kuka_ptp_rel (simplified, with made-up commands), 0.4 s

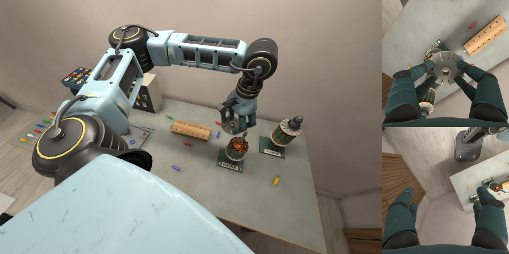R joints 24 145 4 91 -33 115 94, 273 -388 589, 0 0 -100, 0 100 0, 112, tips 19 -66 131, 19 66 131, -19 66 131, -19 -66 131. L joints 97 45 -89 113 -84 93 141, 421 137 265, -1 1 -100, 30 95 1, 39, tips 18 28 130, 19 -27 131, -19 -28 131, -19 29 131. Torso joints 774. Base. Head 42 54. Camera 107 48 645, 43 39 -81, 67 -74 0

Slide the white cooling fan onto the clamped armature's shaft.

L: PTP_REL {A1 -0.18, A2 -7.54, A3 -0.05, A4 -5.76, A5 -0.09, A6 -0.06, A7 0.08}
L: GRIP(24.0)
